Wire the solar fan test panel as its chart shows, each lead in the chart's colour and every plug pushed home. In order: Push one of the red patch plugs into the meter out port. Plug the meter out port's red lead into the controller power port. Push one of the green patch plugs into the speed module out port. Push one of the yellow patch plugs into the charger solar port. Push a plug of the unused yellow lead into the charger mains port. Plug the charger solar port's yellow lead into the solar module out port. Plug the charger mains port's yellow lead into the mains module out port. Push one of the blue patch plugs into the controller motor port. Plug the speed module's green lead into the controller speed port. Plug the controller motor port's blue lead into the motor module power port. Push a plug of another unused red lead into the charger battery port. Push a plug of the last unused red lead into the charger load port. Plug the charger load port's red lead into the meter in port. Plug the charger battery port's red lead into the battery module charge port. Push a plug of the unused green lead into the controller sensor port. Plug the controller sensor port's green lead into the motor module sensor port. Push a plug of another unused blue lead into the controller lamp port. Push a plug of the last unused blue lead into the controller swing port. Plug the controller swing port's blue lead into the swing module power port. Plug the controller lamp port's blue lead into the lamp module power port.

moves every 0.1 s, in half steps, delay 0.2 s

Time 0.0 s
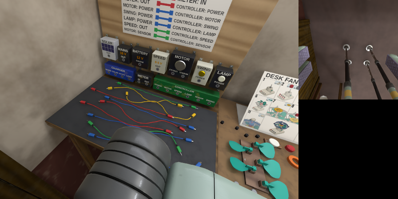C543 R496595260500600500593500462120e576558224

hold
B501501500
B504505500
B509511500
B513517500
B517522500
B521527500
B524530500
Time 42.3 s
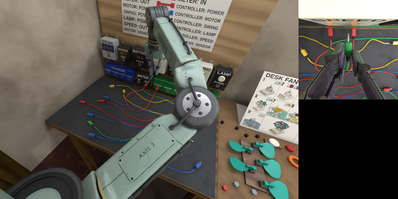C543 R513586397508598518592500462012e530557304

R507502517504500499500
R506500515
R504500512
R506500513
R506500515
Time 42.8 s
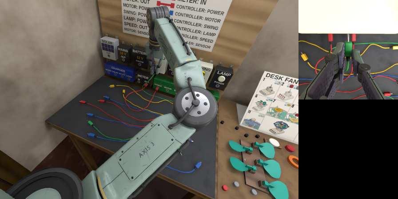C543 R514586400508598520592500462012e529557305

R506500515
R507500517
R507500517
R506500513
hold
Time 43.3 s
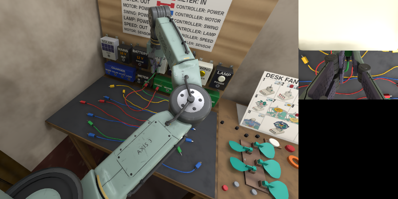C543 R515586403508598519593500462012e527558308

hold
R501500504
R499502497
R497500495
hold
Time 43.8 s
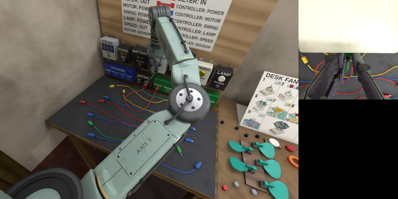C543 R515586403508598519593500462012e527558309

hold
R499500497500500500514
R501500498e499492497
R501498498
R499494497
R495484490
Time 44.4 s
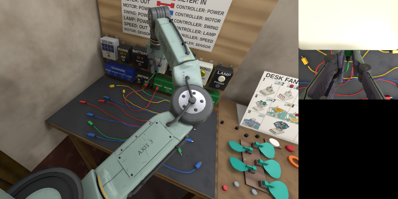C543 R515586402508597521592500462016e528558307

R490474480500498500500
R479478474500482500500
R466492474499464497500
R448508491499448497500
R431520511499440497500e496516520
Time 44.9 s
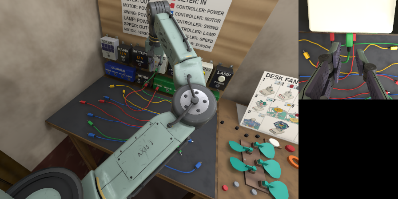C543 R513582399507597521594500467026e529556304

R423526523499436496500e486514531
R422528525501436496500e484520537
R422528527501434498500e481526540
R424526528501434498500e477526543
R423526529501434498500e473526544
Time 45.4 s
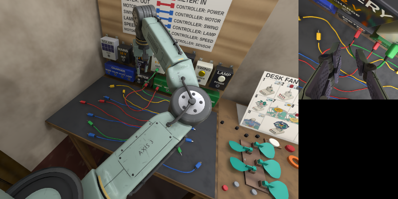C543 R495587401499597523598496522026e528560309

R426526528503436497500e471524543
R428530527503436497500e470526541
R428532527503436499500e465528541
R431540526504434499500e465530541
R436548523504434499500e469534536
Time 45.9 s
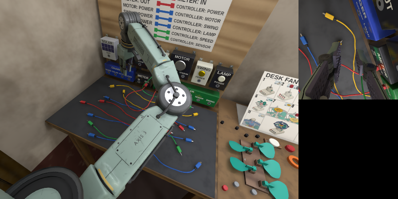C543 R474594408488597520567493574026e520567321

R450558517504436499500
R464564513504440499500
R481558506502450501500
R493546502502462501500
R500524500502480501500
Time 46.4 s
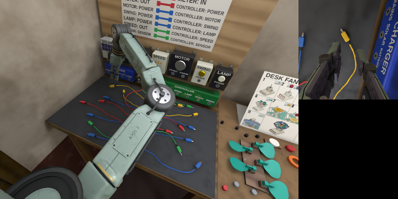C543 R459608414479597512513491599026e512577331

hold
hold
hold
hold
R494522500e503504499
R489542503
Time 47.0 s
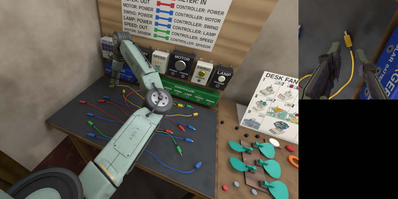C543 R458614414477597509495490599026e512581332

R489542503
R491532501
R496520501
R497512501
R499506502
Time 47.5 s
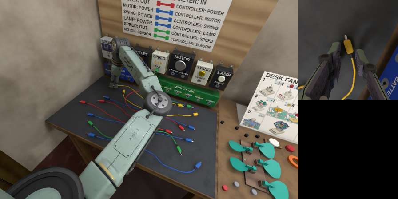C543 R456622414477597509496490599026e512585332

hold
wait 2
R500500500500500500474
R500502500
hold
hold
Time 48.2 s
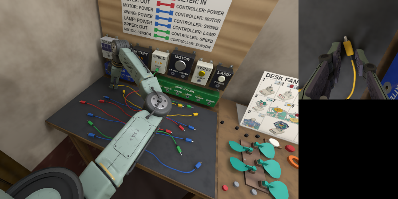C543 R455624415477597509496490599025e512586332

hold
hold
hold
hold
hold
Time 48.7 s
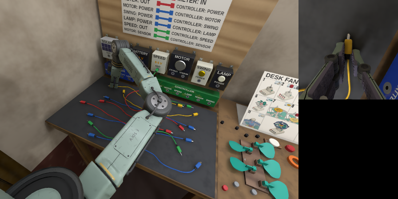C543 R455624415477597509496490599012e512586332

hold
R500486500500504500500
R503474499500512500500
R503468499498530499500
R502470501498550499500e504470493
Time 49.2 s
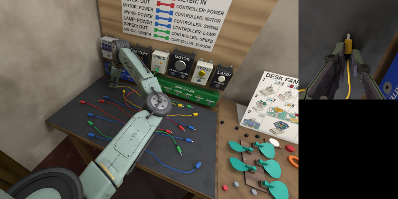C543 R456623415477597509497490599012e512586332

R499470502497562501500e505468491
R498468499497566501500e502470492
R494468500497566501500e497470495
R489470501497568503500e489470503
R481480500497568503500e484474505
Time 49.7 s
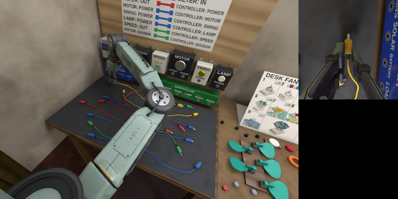C543 R456615415483597517542492591012e513578330

R475488500497570503500e479476508
R470496503497570503500e473478510
R473504506499568504500e472486514
R479512514499568504500e470490515
R487516521499570504500e465494518
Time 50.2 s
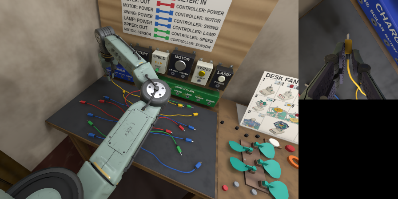C543 R450610415493597522588495547012e508571332

R498516525501568504500e467496519
R506516525501568504500e470498515
R510514522501560503500
R507512517501548503500
R503506511501528503500
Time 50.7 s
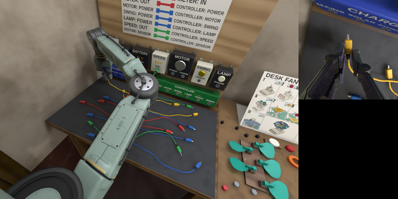C543 R448614420504597522599499485012e499570336

hold
hold
hold
hold
hold
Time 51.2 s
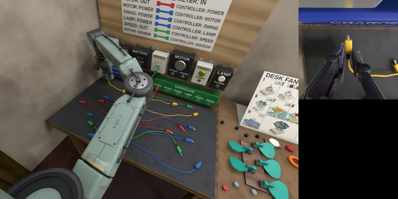C543 R449615423508597521593501462012e496570338

hold
R504502506501500498500
R508502513
R510502516
R508500515
R506500515502500501500
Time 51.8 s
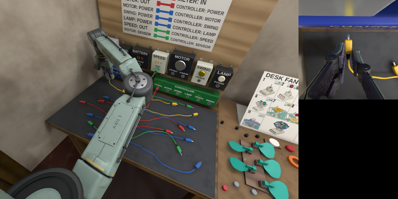C543 R450615424509597521593500462012e495571338

R505500516
R506500519
R506502519
R506502515503500499500
hold
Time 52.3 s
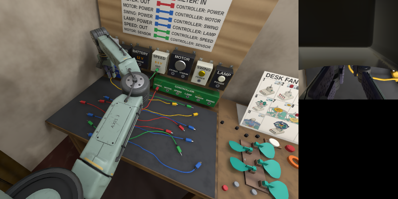C543 R451615428509597521593500462012e493572339

hold
R506502515507498498500
R507504517511496497500
hold
hold
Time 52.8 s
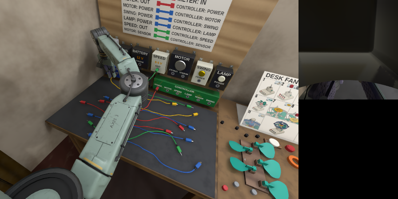C543 R451615428509597521593499463012e492572340

R504504508
R500504500e513490494
R501504498e510492495
hold
hold
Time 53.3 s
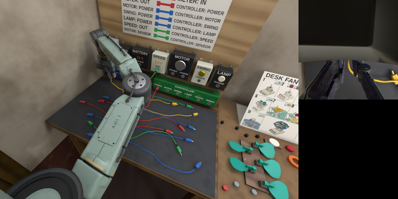C543 R451615428509597525593500464012e495571338

R502502501498500499514
R501502503
R499500502500500500500
R499496497
R496484486
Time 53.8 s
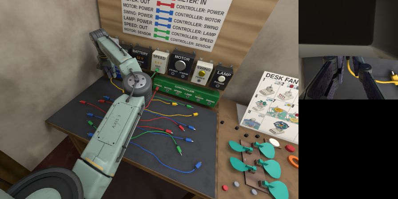C543 R452616428510596525593500464018e495571338

R490474473
R480466451500504500500
R472464430500510500500e523472480
R472464407498516499500e530464472
R484464394497518501500e539462464
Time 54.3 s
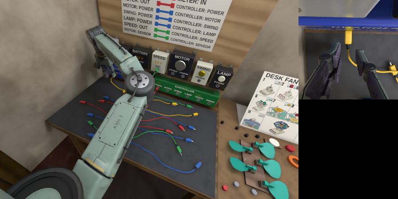C543 R449611422510596525593500463026e498568336

R525466403497518501500e558470452
R572468414497518501500e572476440
R603472435497520501500e579486433
R616478454496520501500e572492433
R622480462496520501500e567496431
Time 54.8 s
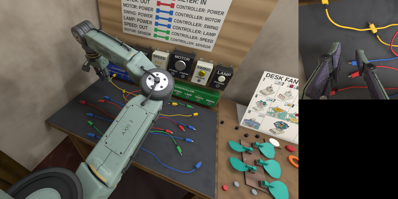C543 R452601397513596524586501449026e512559324

R623480465497518501500e561498430
R623480465497518501500e555500430
R621480466498518499500e547500433
R623482467498520499500e541498431
R621482466498518499500
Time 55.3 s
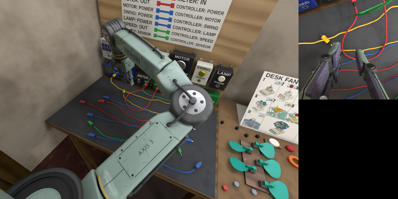C543 R484595386516597520576501435026e529558306

R623480465498518499500
R621480466500518500500e526502441
R618480467500520500500e520498446
R621480466498520499500e516498451
R618482467498518499500e511498459
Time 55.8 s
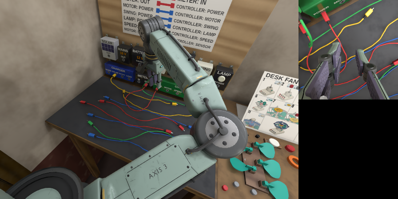C543 R518590377518597516564501423026e539559288

R621484466498518499500e511500461
R616498467500518500500e511506466
R614522468500518500500e514516469
R592562476500518500500e518534470
R563592483501518498500e521546480
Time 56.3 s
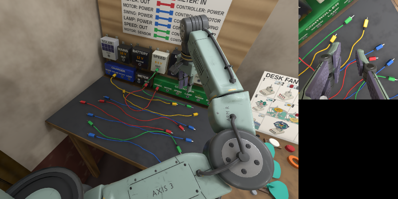C543 R550586368520597512549501413026e543560276

R530598493499516497500e518546485
R509590499500514500500e513540492
R500570500500510500500
R500550500500506500500
R500526500500504500500
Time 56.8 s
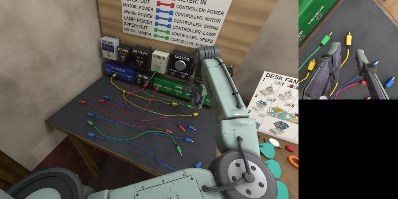C543 R565608364521597508535500406026e548571271

R500508500
hold
hold
R503520503500502500500
R507540504
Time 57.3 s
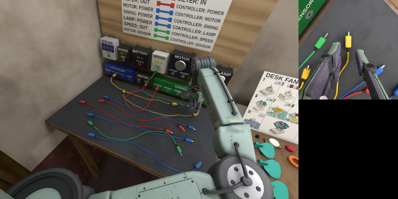C543 R565615363522597507532500405026e549574271

R508544502
R506532502
R504520501e501502498
R502512501e500498500
hold
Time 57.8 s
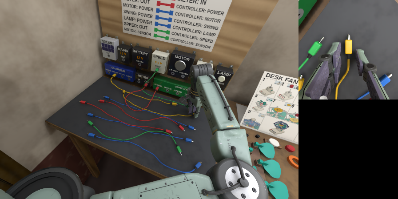C543 R567623364522597507531500405026e550579271

R500502500
hold
hold
R500500500500500500474
hold
hold
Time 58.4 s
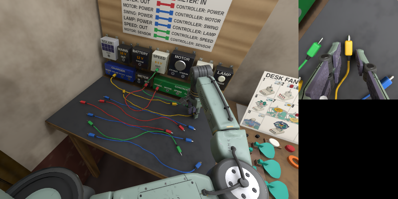C543 R567624364522597507531500405026e550579271

hold
hold
hold
hold
hold
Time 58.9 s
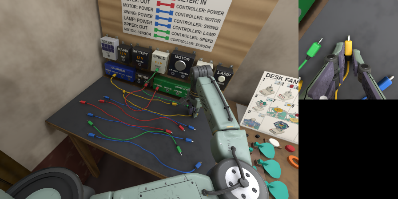C543 R567624364522597507531500405012e550579271

hold
hold
R497480501
R494458500500498500500
R473442491502494501500
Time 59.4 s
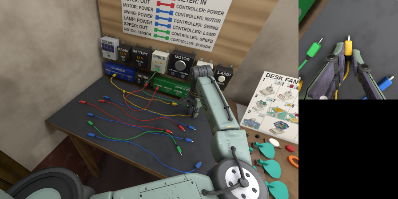C543 R567624364522597507531500405012e550579271

R449438483502490501500
R414454472502486501500e498474468
R388478463502484501500e499482464
R375496459501484503500e500492466
R372506460501484503500e501500477
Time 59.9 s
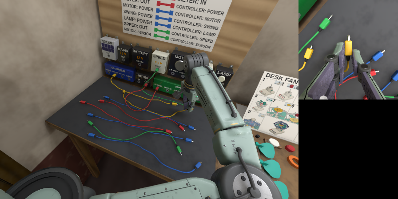C543 R553611360521597511539502408012e549573267

R373508463501484503500e502502488
R370508466501484504500e501502503
R370506474501484504500e498494520
R366506484501482503500e493486540
R367502496501482503500e488480561
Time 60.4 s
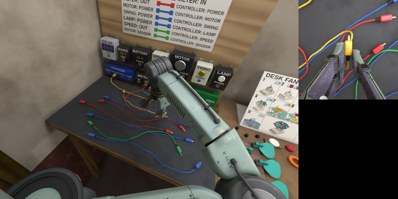C543 R518611350519597517552505415012e549571261

R363498508501482504500e482476580
R366496517501484504500e471470594
R366494523503484503500
R367492532503484503500
R374490539503484503500
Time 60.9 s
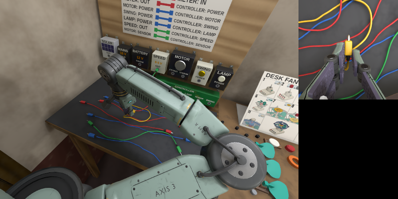C543 R482611350514597521565506424012e544565279

R377486548503482503500
R381484556503482503500e428502609
R387486568503484505500e423514605
R399490583503484503500
R423494601503484503500
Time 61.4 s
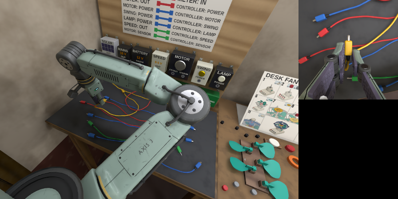C543 R448608363509597524576509436012e527559309

R444500619503482503500
R477508627505482504500e452522545
R499512632505484504500e461524536
R511516634505484504500e464528532
R516522631506484502500e460532533
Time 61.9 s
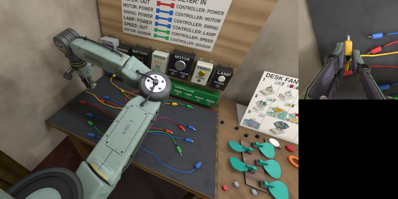C543 R432607392503596526585512448012e508563329

R521524621506484502500e460530531
R522526600504488501500e467530523
R522524573504492501500e475522517
R520522553504492501500
R514512528
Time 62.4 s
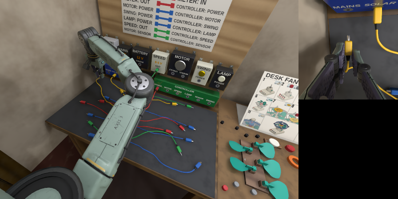C543 R436613423497596527591514460012e496571338

R506504508
hold
hold
R508502509
R513504517
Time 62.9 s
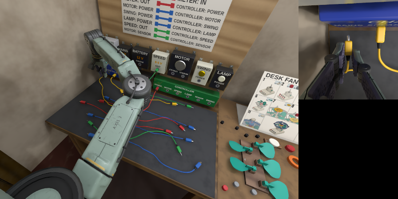C543 R438616428496596529592515463012e494574339

R511504518
R507500517501502498500
R508498515
R509500518
R510502520
